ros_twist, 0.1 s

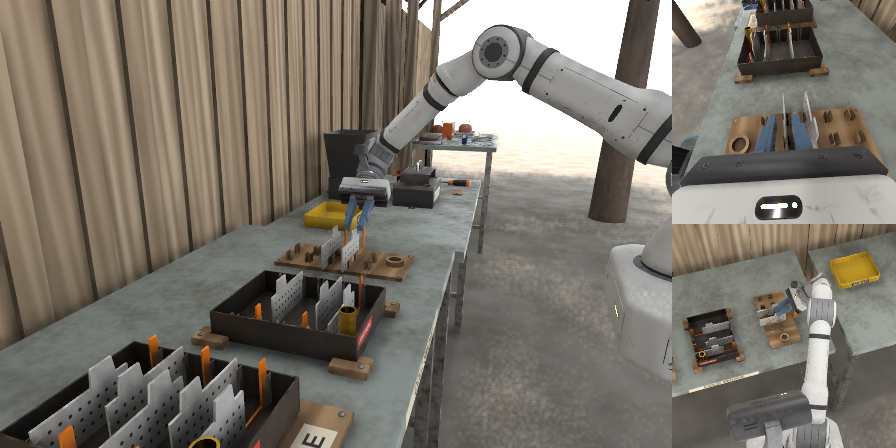R 665 -6 94, -9 82 -57, 99 11 0, 21. Base. Camera 291 877 372, 41 -87 -28, -90 -43 0

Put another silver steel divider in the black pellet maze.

twist: {linear: {x: 0.001, y: -0.002, z: -0.062}, angular: {x: 0.00, y: 0.00, z: 0.00}}
gripper: {position: 0.000}
cmd_vel: {linear: {x: 0.000, y: 0.000}, angular: {z: 0.00}}
